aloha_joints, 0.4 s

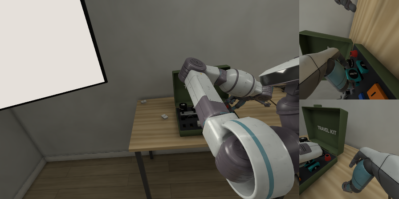R joints 77 82 -45 119 87 -48 35, 656 -330 926, -4 44 -90, 99 13 1, 40, tips 22 16 153, 21 99 155, 9 54 93. L joints 138 1 -112 108 61 -106 78, 646 -99 908, 14 70 -71, -98 19 0, 29, tips 23 -24 153, 22 -90 154, 9 -56 78. Torso joints 347. Base. Camera -223 477 1601, 86 -6 -51, -15 -98 -14
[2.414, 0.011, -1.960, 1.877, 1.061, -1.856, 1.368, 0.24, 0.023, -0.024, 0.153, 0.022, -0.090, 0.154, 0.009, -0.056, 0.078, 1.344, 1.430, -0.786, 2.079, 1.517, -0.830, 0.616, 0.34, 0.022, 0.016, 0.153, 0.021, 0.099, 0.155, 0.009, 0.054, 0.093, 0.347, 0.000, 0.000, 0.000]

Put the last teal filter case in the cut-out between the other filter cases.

[2.403, 0.012, -1.964, 1.868, 1.054, -1.851, 1.377, 0.11, 0.024, -0.043, 0.150, 0.024, -0.072, 0.151, 0.009, -0.056, 0.078, 1.344, 1.430, -0.786, 2.079, 1.517, -0.830, 0.616, 0.33, 0.022, 0.016, 0.153, 0.021, 0.100, 0.155, 0.009, 0.054, 0.092, 0.347, 0.000, 0.000, 0.000]
